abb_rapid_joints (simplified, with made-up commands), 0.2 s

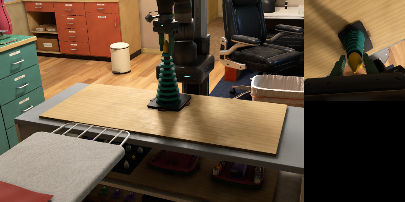R joints -18 24 88 0 68 -138, 504 77 268, 0 0 -100, -40 -91 0, 43. Torso joints 498. Base. Camera 1922 642 662, -84 -38 -38, -40 92 -5
MoveAbsJ [-18.1,23.9,87.9,-0.1,68.0,-138.0], v10, fine, tool0;
g_MoveTo 43.5;
Set_torso [498.2];
Set_base [0.0,0.0,0.0];

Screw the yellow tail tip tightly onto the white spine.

MoveAbsJ [-18.0,23.9,87.9,-0.1,68.1,-140.6], v10, fine, tool0;
g_MoveTo 37.5;
